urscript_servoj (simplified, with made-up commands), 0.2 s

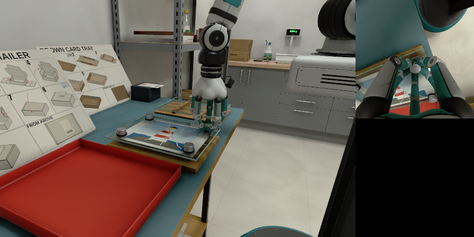R joints -35 27 133 0 21 -73, 364 216 61, 0 0 -100, -31 95 0, 19, tips 0 -17 147, 18 -5 147, 10 16 147, -10 14 146, -16 -5 147. Torso joints 763. Base. Camera 116 820 315, 48 -81 -34, -86 -51 3
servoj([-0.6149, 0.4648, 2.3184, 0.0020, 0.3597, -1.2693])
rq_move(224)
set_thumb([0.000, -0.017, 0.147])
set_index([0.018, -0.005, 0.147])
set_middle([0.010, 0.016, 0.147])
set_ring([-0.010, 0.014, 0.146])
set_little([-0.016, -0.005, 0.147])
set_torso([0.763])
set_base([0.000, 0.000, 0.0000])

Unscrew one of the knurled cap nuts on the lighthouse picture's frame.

servoj([-0.6159, 0.4623, 2.3183, -0.0038, 0.3632, -1.7165])
rq_move(248)
set_thumb([0.000, -0.006, 0.141])
set_index([0.000, -0.002, 0.137])
set_middle([0.003, 0.000, 0.138])
set_ring([0.000, 0.002, 0.138])
set_little([-0.001, 0.000, 0.138])
